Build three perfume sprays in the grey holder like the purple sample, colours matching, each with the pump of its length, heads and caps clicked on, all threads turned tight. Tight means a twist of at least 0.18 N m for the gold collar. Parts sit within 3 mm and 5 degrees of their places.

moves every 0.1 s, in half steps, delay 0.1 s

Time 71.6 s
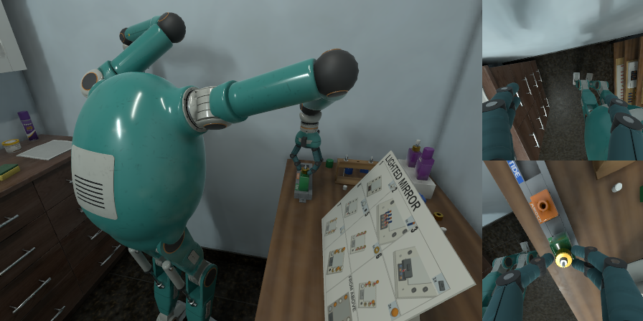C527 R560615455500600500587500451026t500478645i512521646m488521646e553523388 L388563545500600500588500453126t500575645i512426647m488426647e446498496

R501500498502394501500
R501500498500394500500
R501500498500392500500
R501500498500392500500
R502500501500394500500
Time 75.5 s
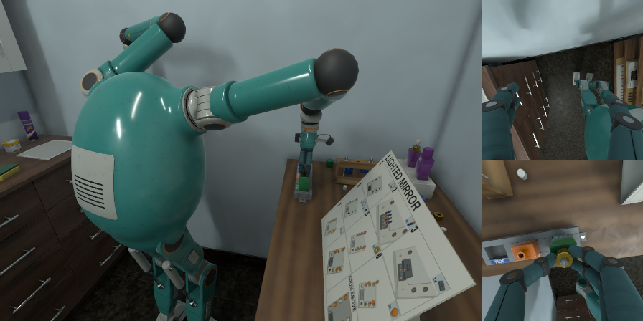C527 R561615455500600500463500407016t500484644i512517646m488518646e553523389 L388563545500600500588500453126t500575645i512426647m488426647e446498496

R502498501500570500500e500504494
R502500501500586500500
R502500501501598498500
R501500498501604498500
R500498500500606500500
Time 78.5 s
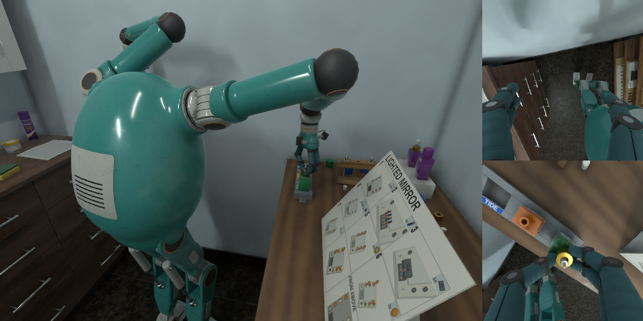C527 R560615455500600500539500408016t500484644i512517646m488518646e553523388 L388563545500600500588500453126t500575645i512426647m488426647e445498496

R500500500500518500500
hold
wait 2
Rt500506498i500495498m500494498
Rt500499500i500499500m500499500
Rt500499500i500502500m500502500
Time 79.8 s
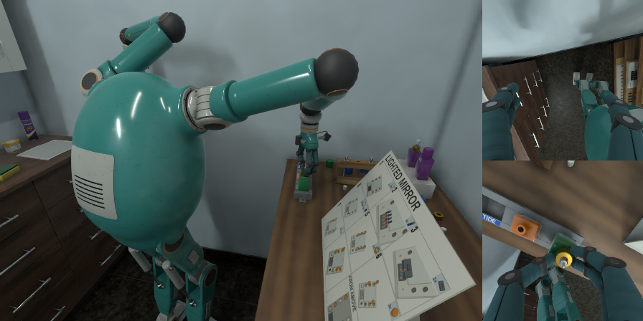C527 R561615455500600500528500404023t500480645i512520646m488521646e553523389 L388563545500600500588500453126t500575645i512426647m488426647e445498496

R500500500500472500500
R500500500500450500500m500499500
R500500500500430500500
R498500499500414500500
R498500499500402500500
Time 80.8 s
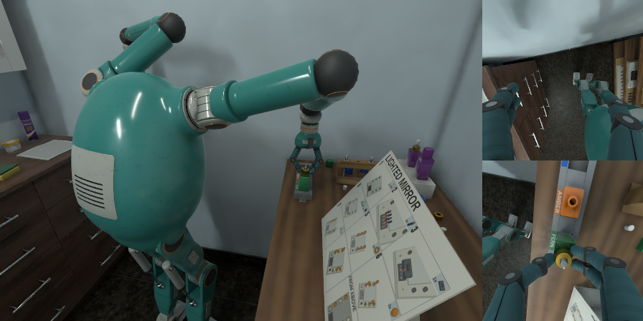C527 R560615455500600500600500509022t500480645i512520646m488520646e553524388 L388563545500600500588500453126t500575645i512426647m488426647e446498496

R501500498502392501500
R502500499500392500500
R502500499500392500500
R502500501500394500500
R502500501500394500500t500500499
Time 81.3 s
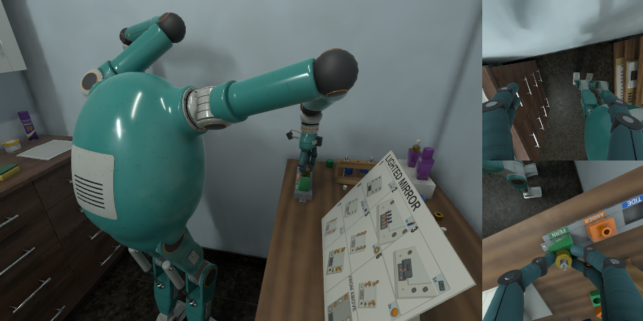C527 R561615454500600500547500588022t500480645i512520646m488520646e552523388 L388563545500600500588500453126t500575645i512426647m488426647e446498496

R502500501500394500500
R502500501500394500500
R502500501500394500500
R502500501500392500500
R499500502500392500500
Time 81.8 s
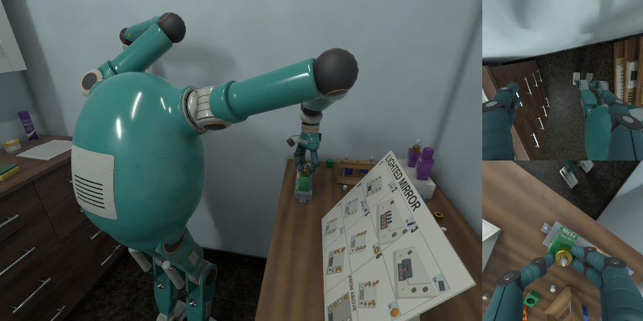C527 R561615454500600500454500589022t500480644i512520646m488520646e553523388 L388563545500600500588500453126t500575645i512426647m488426647e446498496

R499500502500394500500
R499500502500394500500
R502500501499394502500t500499501i500501500m500501500
R500500500499394502500e502508499
R499500502500392500500
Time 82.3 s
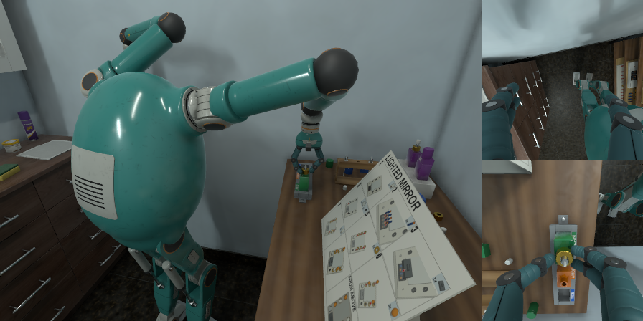C527 R561615455500600500401500511023t500480644i512521646m488520646e553523389 L388563545500600500588500453126t500575645i512426647m488426647e446498496

R499500504502392501500t500499500
R498502499500394500500t500499500
R498500501500398500500
R498500501500406500500m500501500
R499500502500420500500t500499500
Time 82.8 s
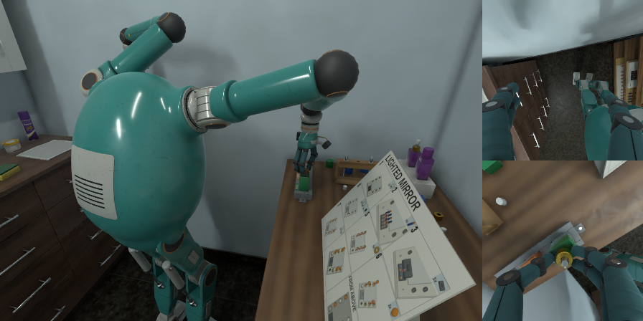C527 R561616455500600500434500424025t500478645i512521646m488521646e553524388 L388563545500600500588500453126t500575645i512426647m488426647e446498496

R500500500500438500500
R500500500500460500500
R500500500500482500500
hold
hold
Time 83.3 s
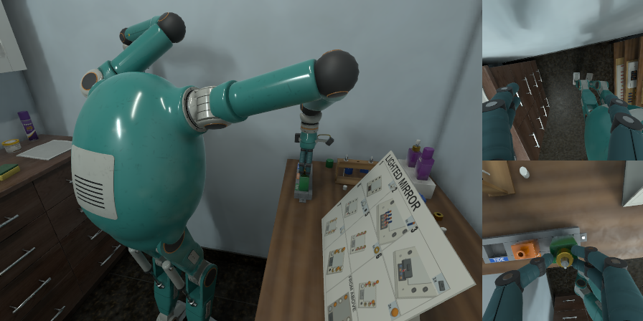C527 R561615455500600500469500405026t500478645i512521646m488522646e553524389 L388563545500600500588500453126t500575645i512426647m488426647e446498496

Rt500504500i500496500m500496500
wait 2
Rt500504500i500496500m500496500
Rt500504499i500498499m500497499
Rt500509497i500494498m500493498
R500500500t500513494i500490496m500489496
hold
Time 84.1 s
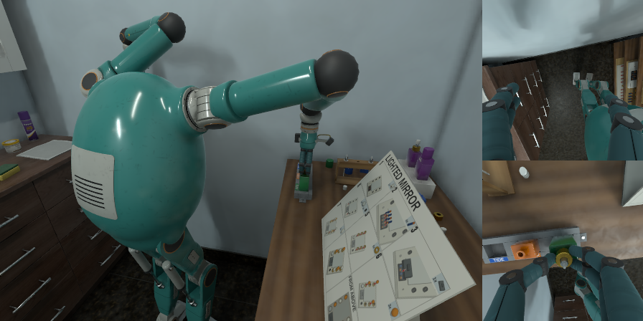C527 R561615455500600500469500405018t500482645i512517646m488518646e553524389 L388563545500600500588500453126t500575645i512426647m488426647e446498496

R500498500500510500500t500513495i500489497m500488496
R500498500500528500500
R500500500500550500500
R502500501500570500500
R502500501500586500500
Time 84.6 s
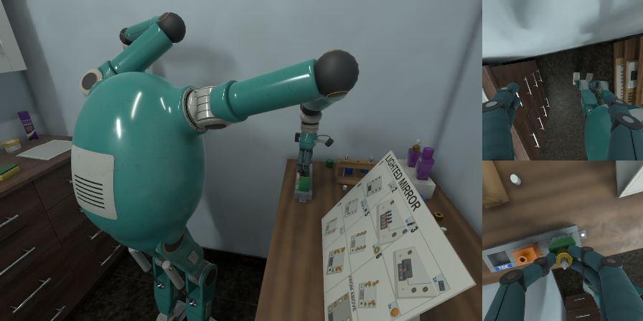C527 R561616455500600500451500413016t500483645i512515646m488517646e553524389 L388563545500600500588500453126t500575645i512426647m488426647e446498496

R502500501501598498500t500509497i500494498m500492498
R501500498501604498500
R501500498500606500500
R501500498500608500500
R501500498500608500500
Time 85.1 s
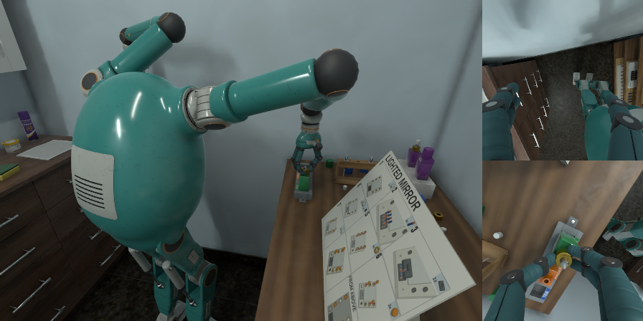C527 R561615455500600500401500483017t500482645i512516646m488517646e553523389 L388563545500600500588500453126t500575645i512426647m488426647e446498496

R501500498500608500500
R500500500500606500500
R500500500500606500500e500506494
R501500498498606499500
R500500500498606499500
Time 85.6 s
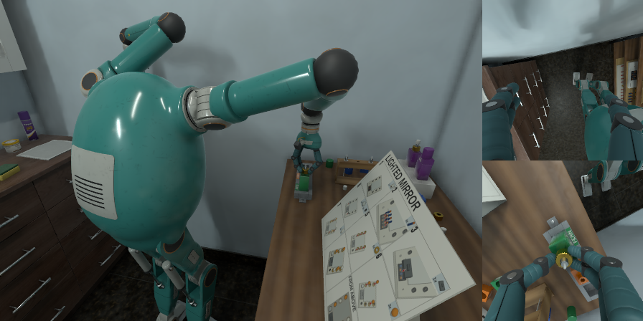C527 R561616455500600500431500573017t500482645i512516646m488517647e553523388 L388563545500600500588500453126t500575645i512426647m488426647e446498496

R499502498500608500500
R498500499501608498500
R498500499500606500500
R498500499500606500500
R500500500500608500500
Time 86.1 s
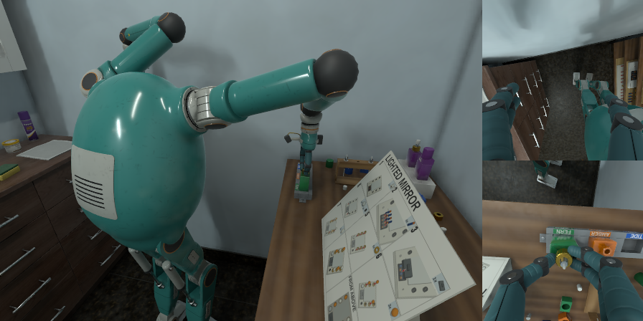C527 R561616454500600500522500598017t500482645i512516646m488517647e553523388 L388563545500600500588500453126t500575645i512426647m488426647e446498496

R500500500500608500500
R499500502500606500500
R498500501498606499500
R498500501498608499500
R499500502500608500500
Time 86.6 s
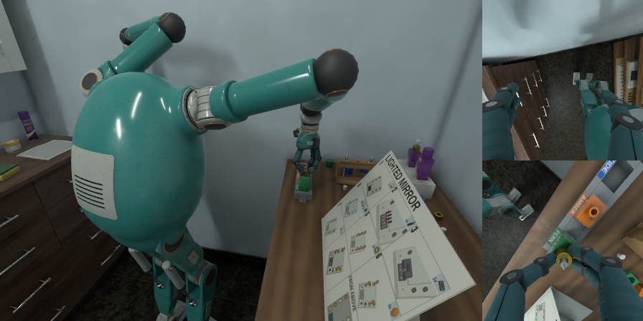C527 R560616455500600500593500536017t500482645i512516646m488517647e553523388 L388563545500600500588500453126t500575645i512426647m488426647e446498496

R499500502500606500500
R500500500500606500500
R500500500501606498500
R501500502501602498500
R501500502500594500500
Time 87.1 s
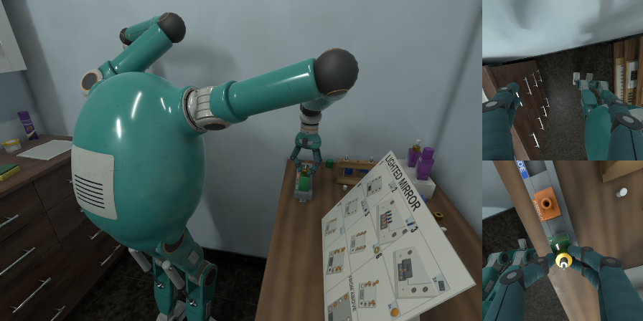C527 R560616455500600500582500442017t500482645i512516646m488517647e553523389 L388563545500600500588500453126t500575645i512426647m488426647e446498496

R499500502500580500500
R500500500500562500500
R500500500500540500500
R500498500500520500500
hold
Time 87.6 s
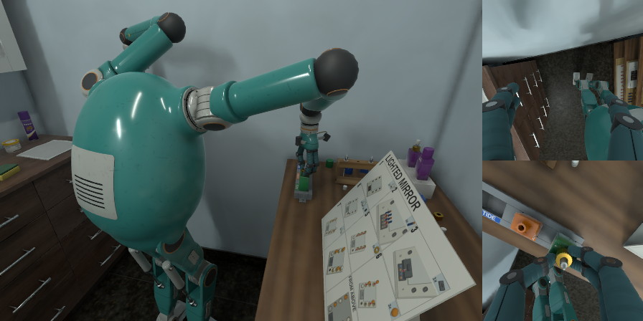C527 R561616455500600500530500405017t500482645i512516646m488517647e553523389 L388563545500600500588500453126t500575645i512426647m488426647e446498496

R500500500
hold
Rt500505498i500497499m500496498
Rt500499500i500499500m500499500
Rt500498500i500502500m500502500
Rt500497500i500503500m500503500
Ri500503500m500503500
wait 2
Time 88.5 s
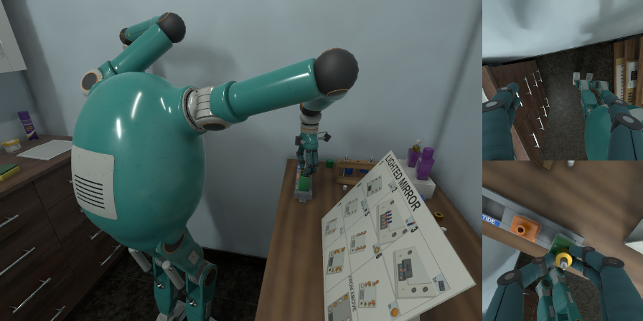C527 R561616455500600500527500404023t500479645i512518646m488520647e553523389 L388563545500600500588500453126t500575645i512426647m488426647e446498496

hold
R500500500500488500500
R500500500500470500500
R500500500500450500500t500499500i500502500
R498500499500430500500
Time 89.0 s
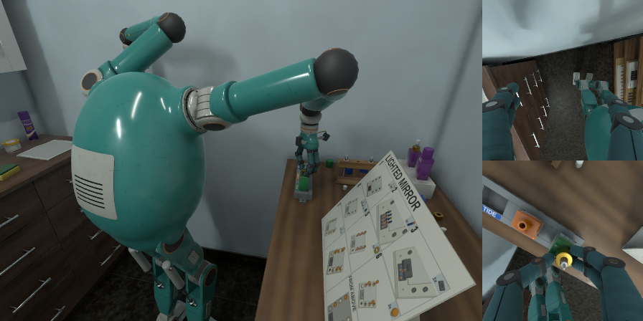C527 R561616455500600500541500409024t500479645i512519646m488521647e553523389 L388563545500600500588500453126t500575645i512426647m488426647e446498496

R499500498500414500500
R501498498500402500500
R500498500500394500500
R501500498499392502500
R501502498499392502500
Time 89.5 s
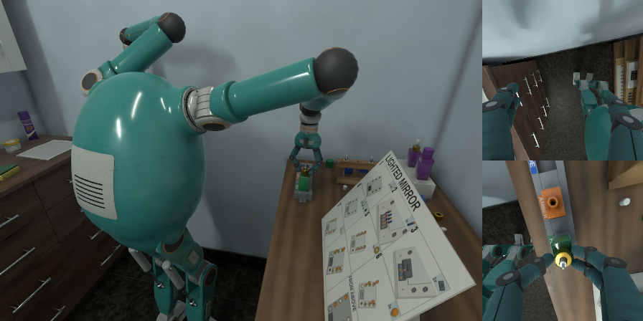C527 R560616455500600500596500471026t500478645i512521646m488521647e553523389 L388563545500600500588500453126t500575645i512426647m488426647e446498496

R501500498500392500500
R500500500500392500500
R500500500500392500500
R502500499502392501500
R502500499502392501500
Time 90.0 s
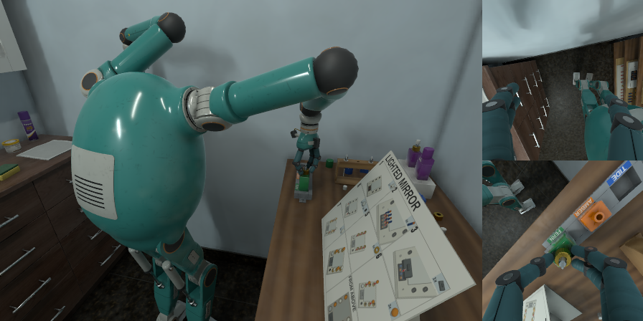C527 R560616455500600500576500565026t500478645i512521646m488521647e553522389 L388563545500600500588500453126t500575645i512426647m488426647e446498496

R502500499500392500500
R500500500500392500500
R502500501500392500500
R502500501500392500500
R502500501500392500500
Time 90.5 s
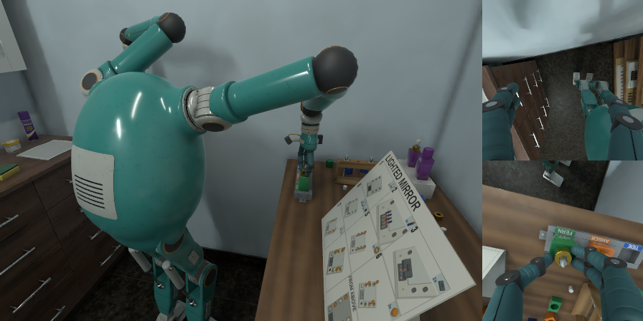C527 R561616454500600501487499599026t500478645i512521646m488521647e552522389 L388563545500600500588500453126t500575645i512426647m488426647e446498496

R500500500500392500500
R499500502500396500500
R499500502500404500500e502510499
R502500501500420500500
R501500502500438500500
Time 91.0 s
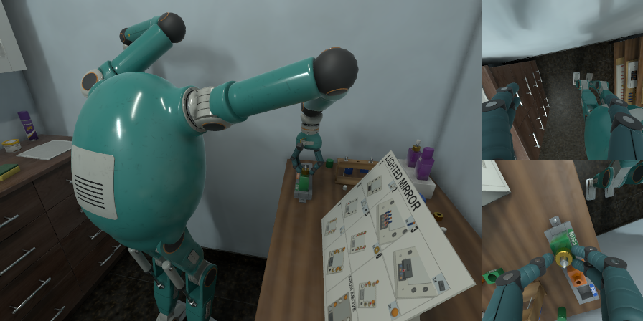C527 R561616455500600500413500549026t500478645i512521646m488521647e553523389 L388563545500600500588500453126t500575645i512426647m488426647e446498496

R500500500498460499500
R500500500500482500500
R500500500
R500500500500500500500
Rt500504500i500495500m500495500
hold
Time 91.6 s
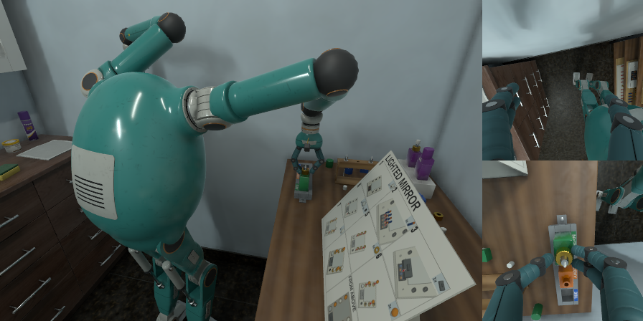C527 R561616455500600500403500526026t500478645i512521646m488521647e553523389 L388563545500600500588500453126t500575645i512426647m488426647e446498496

Rm500495500
Rt500499500i500500499m500494500
Rt500504499i500496499m500497499
Rt500513495i500490496m500491496
Rt500518493i500487496m500489495
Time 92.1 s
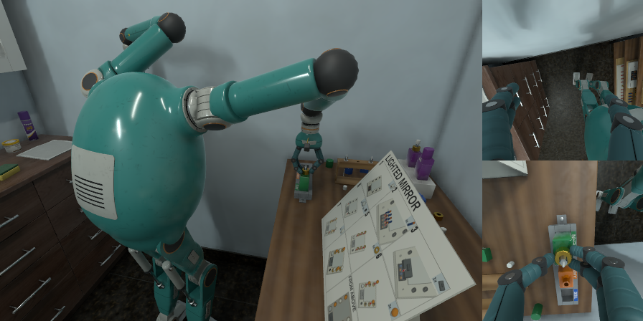C527 R561616455500600500403500526020t500480645i512518646m488515647e553523389 L388563545500600500588500453126t500575645i512426647m488426647e446498496

Rt500516494
R500500500500510500500t500515494i500486496
R501500498500528500500
R501500498500552500500i500486495
R501500498500570500500
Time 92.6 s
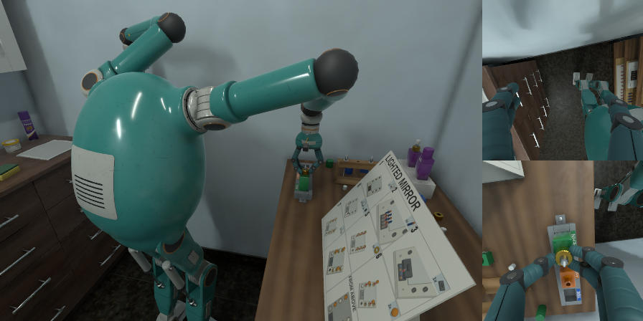C527 R561616455500600500406500535016t500483645i512518647m488514646e553523389 L388563545500600500588500453126t500575645i512426647m488426647e446498496

R500500500500586500500
R498500499500600500500
R498500499500608500500
R499500498498610499500
R498500499498610499500
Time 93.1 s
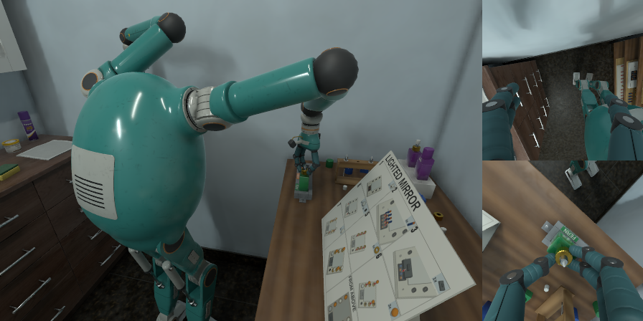C527 R561616455500600500461500592016t500483645i512518646m488514646e553523388 L388563545500600500588500453126t500575645i512426647m488426647e446498496

R498500499500610500500
R498500499500610500500
R500500500500610500500
R499500502500608500500
R499500502498610499500
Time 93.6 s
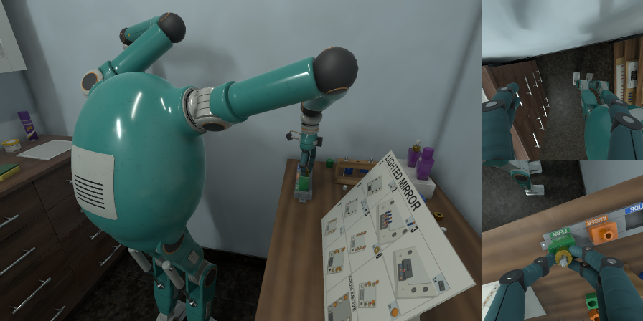C527 R561616454500600500557500582016t500483645i512517646m488514646e552522389 L388563545500600500588500453126t500575645i512426647m488426647e446498496

R498500501498592499500
R499500502501564498500
R500500500501542498500
R500500500500534500500
R500500500500532500500
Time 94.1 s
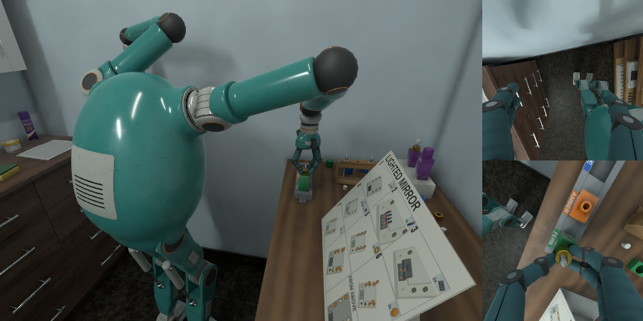C527 R561616455500600500597500524016t500483645i512518646m488514646e553522389 L388563545500600500588500453126t500575645i512426647m488426647e446498496

R500500500500532500500
R500500500500532500500
R500500500500532500500
R499500502500532500500
R499500502500532500500
